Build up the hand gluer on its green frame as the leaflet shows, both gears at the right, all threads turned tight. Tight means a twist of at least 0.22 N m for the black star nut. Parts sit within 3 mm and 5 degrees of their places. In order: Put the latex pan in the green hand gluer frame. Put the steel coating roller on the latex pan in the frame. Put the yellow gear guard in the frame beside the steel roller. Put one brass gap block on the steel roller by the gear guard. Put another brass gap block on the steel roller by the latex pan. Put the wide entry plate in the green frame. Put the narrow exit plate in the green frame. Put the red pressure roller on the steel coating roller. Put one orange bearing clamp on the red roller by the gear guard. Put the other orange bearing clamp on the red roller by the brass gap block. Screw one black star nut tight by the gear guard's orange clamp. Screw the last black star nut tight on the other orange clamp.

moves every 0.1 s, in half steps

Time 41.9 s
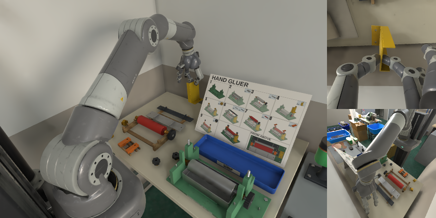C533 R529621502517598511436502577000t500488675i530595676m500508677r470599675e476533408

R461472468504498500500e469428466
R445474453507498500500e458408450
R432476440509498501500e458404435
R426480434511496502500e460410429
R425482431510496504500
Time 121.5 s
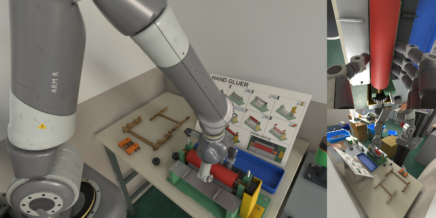C533 R528636363510599513568483571051t500462676i530537678m500537678r470537678e467489330

Rt500495500i500504500r500504500
Rm500503500r500503500
hold
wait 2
R500498500
R498492499
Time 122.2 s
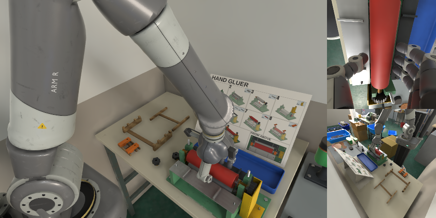C533 R528636363510599513568483571059t500458676i530540678m500540678r470540678e467489330

R499484497
R498472496
R498462496
R497468498
R498478499
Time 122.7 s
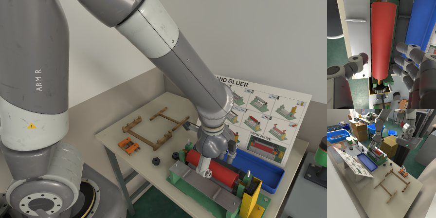C533 R528629362510599513568483571059t500458676i530540678m500540678r470540678e460487328

R500490500
hold
hold
Ri500501500r500501501
Rt500492503i500512502m500508502r500513503
Rt500476505i500536502m500524504r500535503
